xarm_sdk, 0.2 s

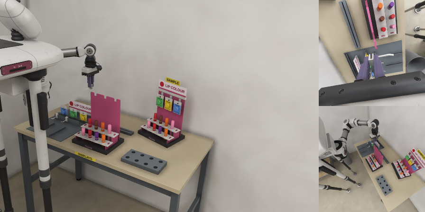R 663 -2 328, 1 0 -100, -100 0 -1, 11. Base. Camera -721 -1113 948, 84 38 -39, 44 -89 8
arm.set_servo_cartesian([663.2, -1.7, 328.3, -179.4, 0.0, -90.2])
arm.set_gripper_position(87)
base.move(0.0, 0.0, 0.0)

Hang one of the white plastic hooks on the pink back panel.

arm.set_servo_cartesian([652.8, -37.6, 345.2, -179.5, -0.1, -90.2])
arm.set_gripper_position(0)
base.move(0.1, 0.0, 0.0)
